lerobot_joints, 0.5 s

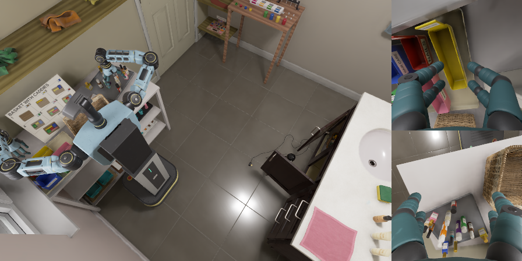R joints 142 78 -126 120 -71 100 141, 372 -326 1033, -6 1 -100, 20 98 0, 112, tips 19 -66 131, 19 66 131, -19 66 131, -19 -66 131. L joints 99 52 -107 66 -82 87 -4, 547 400 918, -7 3 -100, 95 -30 -8, 37, tips 19 25 132, 19 -29 132, -19 -29 132, -19 29 132. Torso joints 663. Base. Camera -699 122 2210, 28 -34 -90, -81 -59 -3
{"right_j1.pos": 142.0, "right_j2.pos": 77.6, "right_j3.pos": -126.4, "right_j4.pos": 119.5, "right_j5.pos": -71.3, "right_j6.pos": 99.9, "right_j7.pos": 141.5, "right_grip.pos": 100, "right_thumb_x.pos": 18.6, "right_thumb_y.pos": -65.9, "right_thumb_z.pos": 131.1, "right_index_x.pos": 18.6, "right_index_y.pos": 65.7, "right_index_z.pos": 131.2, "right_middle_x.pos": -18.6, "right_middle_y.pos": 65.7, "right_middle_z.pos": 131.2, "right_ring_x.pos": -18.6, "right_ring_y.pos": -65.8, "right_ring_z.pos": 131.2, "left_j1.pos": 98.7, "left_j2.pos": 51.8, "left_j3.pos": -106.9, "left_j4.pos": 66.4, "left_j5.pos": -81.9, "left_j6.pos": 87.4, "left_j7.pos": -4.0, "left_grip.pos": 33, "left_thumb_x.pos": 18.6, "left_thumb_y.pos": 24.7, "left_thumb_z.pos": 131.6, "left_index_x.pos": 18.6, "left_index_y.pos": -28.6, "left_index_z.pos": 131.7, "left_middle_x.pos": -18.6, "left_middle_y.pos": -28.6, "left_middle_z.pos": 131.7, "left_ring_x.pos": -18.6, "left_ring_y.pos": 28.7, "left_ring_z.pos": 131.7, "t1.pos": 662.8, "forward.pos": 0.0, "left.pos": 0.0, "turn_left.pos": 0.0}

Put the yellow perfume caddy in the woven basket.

{"right_j1.pos": 142.0, "right_j2.pos": 77.7, "right_j3.pos": -126.4, "right_j4.pos": 119.6, "right_j5.pos": -71.3, "right_j6.pos": 100.0, "right_j7.pos": 141.5, "right_grip.pos": 100, "right_thumb_x.pos": 18.6, "right_thumb_y.pos": -65.8, "right_thumb_z.pos": 131.2, "right_index_x.pos": 18.6, "right_index_y.pos": 65.7, "right_index_z.pos": 131.2, "right_middle_x.pos": -18.6, "right_middle_y.pos": 65.7, "right_middle_z.pos": 131.2, "right_ring_x.pos": -18.6, "right_ring_y.pos": -65.7, "right_ring_z.pos": 131.2, "left_j1.pos": 93.3, "left_j2.pos": 49.8, "left_j3.pos": -107.2, "left_j4.pos": 61.4, "left_j5.pos": -79.8, "left_j6.pos": 83.6, "left_j7.pos": 10.3, "left_grip.pos": 10, "left_thumb_x.pos": 18.6, "left_thumb_y.pos": 12.1, "left_thumb_z.pos": 128.3, "left_index_x.pos": 18.6, "left_index_y.pos": -9.1, "left_index_z.pos": 127.1, "left_middle_x.pos": -18.6, "left_middle_y.pos": -9.1, "left_middle_z.pos": 127.1, "left_ring_x.pos": -18.6, "left_ring_y.pos": 9.4, "left_ring_z.pos": 127.1, "t1.pos": 662.8, "forward.pos": 0.0, "left.pos": 0.0, "turn_left.pos": 0.0}
